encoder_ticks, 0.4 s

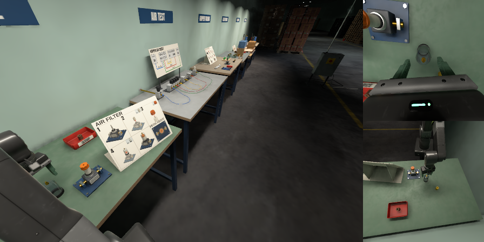R joints -13 38 84 0 58 -8, 564 47 113, -1 0 -100, -36 93 0, 72. Torso joints 479. Base. Camera -113 -68 677, 51 -63 -58, -77 -63 0
1902,2478,3006,2047,2713,1957,72,479,0,0,2048

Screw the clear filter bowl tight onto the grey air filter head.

1903,2536,3035,2050,2621,1954,72,479,0,0,2048
